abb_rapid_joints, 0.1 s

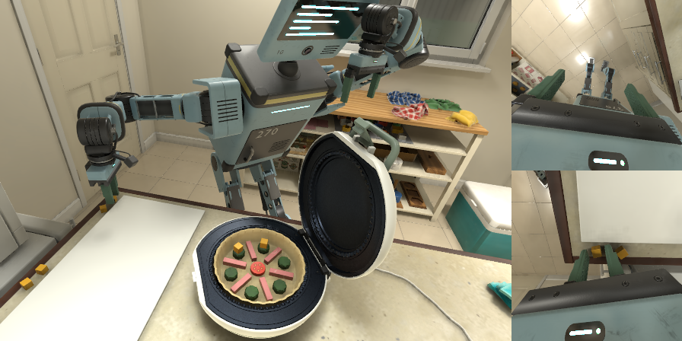R joints -50 43 89 122 -94 101 -77, 133 -611 22, 1 0 -100, 88 -48 1, 30. L joints 158 29 -82 105 132 -105 84, 352 100 311, 0 0 -100, 0 -100 0, 110. Torso joints 392. Base. Camera 896 -635 571, -69 48 -55, 53 84 7
T_ROB_R: MoveAbsJ [-49.5,42.8,88.7,121.9,-94.0,100.5,-77.1], vmax, fine, tool0;
T_ROB_R: g_MoveTo 30.2;
T_ROB_L: MoveAbsJ [157.7,29.2,-82.1,104.9,131.9,-104.9,84.0], vmax, fine, tool0;
T_ROB_L: g_MoveTo 110.0;
Set_torso [391.7];
Set_base [0.0,0.0,0.0];

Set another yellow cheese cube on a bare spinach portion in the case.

T_ROB_R: g_MoveTo 14.2;
Set_base [0.0,-0.1,0.0];
